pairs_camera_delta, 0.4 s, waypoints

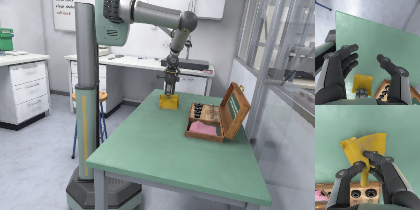R 74 -62 1378, -9 94 34, 21 -31 93, 1, tips 0 -10 144, 23 -1 145, 0 8 147, -23 1 145. L 110 -220 1630, -7 94 33, 100 9 -2, 46, tips 0 33 145, 23 -31 147, 0 -31 147, -23 -31 147. Base. Camera 465, 8 -94 -33

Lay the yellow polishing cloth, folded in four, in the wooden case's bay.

R: position x=+34 y=-76 z=-61 rotation rx=+0.3 ry=-0.1 rz=-0.2 grip=-1 thumb thumb_x=+0 thumb_y=+6 thumb_z=-3 index index_x=+0 index_y=-1 index_z=-1 middle middle_x=+0 middle_y=-7 middle_z=-3 ring ring_x=+0 ring_y=+0 ring_z=+0 | L: grip=+1 thumb thumb_x=+0 thumb_y=+0 thumb_z=+0 index index_x=+0 index_y=+0 index_z=+0 middle middle_x=+0 middle_y=+1 middle_z=+0 ring ring_x=+0 ring_y=+0 ring_z=+0 | base forward=+0 left=+0 turn_left=+0.0
